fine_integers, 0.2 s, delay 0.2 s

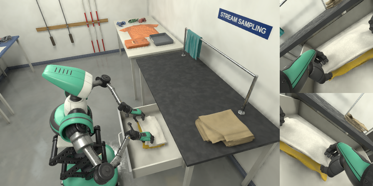R 526 -163 689, 14 10 -99, 99 2 14, 39, tips 15 20 124, 21 74 124, 4 73 125, -12 70 122, -28 72 109. L 527 62 689, 14 -10 -98, -99 1 -15, 38, tips 15 -20 124, 21 -74 125, 4 -73 125, -12 -70 122, -28 -74 109. Base. Camera 330 -972 1830, 16 77 -62, 96 -26 -7
52568,-16277,68863,21649,22260,2653,3878,1500,1980,12380,2084,7421,12432,390,7295,12501,-1237,7027,12156,-2781,7185,10944,52709,6187,68877,-21695,22130,-2753,3813,1499,-2021,12425,2111,-7373,12478,370,-7295,12516,-1235,-6979,12156,-2814,-7381,10935,0,0,0

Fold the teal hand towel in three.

52406,-16257,70650,21641,22272,2658,3629,1522,2025,12416,2074,7307,12471,386,7206,12512,-1217,7240,12190,-2720,7451,10902,52621,6116,70601,-21670,22129,-2775,3704,1510,-2098,12426,2077,-7348,12519,379,-7240,12476,-1232,-7319,12113,-2775,-7486,10899,1,-1,0
